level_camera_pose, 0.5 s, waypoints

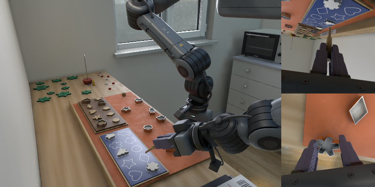R 176 449 629, 0 100 0, -77 0 64, 44. L 46 368 510, -67 49 56, -64 -1 -77, 11. Base. Camera 499, -1 39 92, 100 3 0
R544612407500600500423500564044 L511592378433549556436499423011 B500500500

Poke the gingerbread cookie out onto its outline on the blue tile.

R514608411500600500480500598034 L510592380433549556436499423000
